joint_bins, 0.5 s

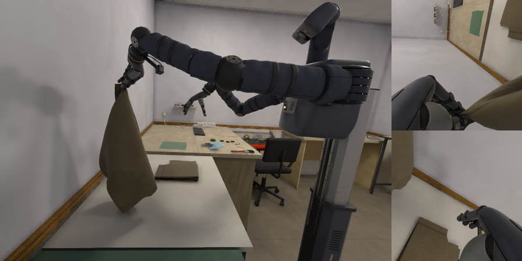R joints 50 48 -32 115 48 -96 40, 547 -262 416, 0 0 -100, 100 0 0, 96, tips 15 -12 123, 21 106 124, 4 106 125, -13 107 122, -28 104 102. L joints 90 10 -51 35 85 -63 -91, 804 79 546, 71 -3 -71, 4 100 -1, 0, tips 16 -36 125, 20 -50 126, 5 -49 126, -12 -47 122, -28 -88 110. Torso joints 878. Base. Camera 430 800 532, 10 -98 -20, -99 -11 6

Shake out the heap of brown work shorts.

128 128 128 128 128 128 128 255 128 128 128 128 128 128 128 128 128 128 128 128 128 128 128 105 146 125 176 119 136 151 0 128 128 128 128 128 128 128 128 128 128 128 128 128 128 128 128 128 128 128
